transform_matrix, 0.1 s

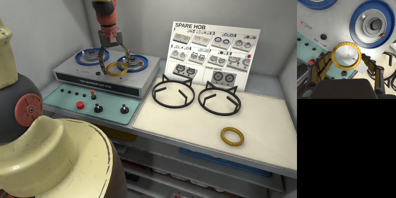R 559 19 945, 5 -2 -100, 55 -84 4, 102. Base. Camera -120 -295 1381, 73 17 -66, 22 -98 -1
matrix: 0.836 0.546 0.053 0.559 0.548 -0.837 -0.015 0.019 0.036 0.042 -0.998 0.945; gripper: 0.102
base: 0.000 0.000 0.000

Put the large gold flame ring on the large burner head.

matrix: 0.844 0.531 0.077 0.601 0.532 -0.847 0.000 0.073 0.065 0.041 -0.997 0.953; gripper: 0.093
